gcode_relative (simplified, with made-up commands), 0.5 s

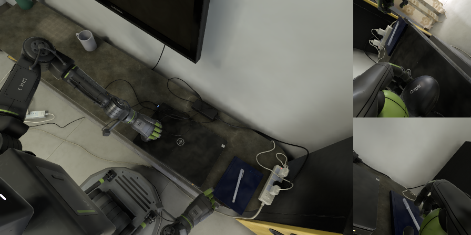R 372 -289 90, 56 -6 -82, 82 -10 57, 24, tips 17 20 106, 16 74 108, 6 43 75, -10 40 66, -22 39 60. L 417 73 92, 34 2 -94, -6 100 0, 58, tips 16 -12 125, 20 -85 125, 4 -84 125, -12 -80 122, -28 -81 109. Camera 257 -230 1029, 28 25 -93, 67 -74 0

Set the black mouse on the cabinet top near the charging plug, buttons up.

T1 G91 G1 X-0.2 Y0.4 Z0.3 A0.0 B0.0 C0.0 S24.8
T2 G91 G1 X-20.2 Y107.7 Z-3.8 A0.1 B0.1 C2.7 S42.7
T2 M100 (thumb) -1.6 -0.1 0.2
T2 M100 (ring) 0.0 1.4 0.1
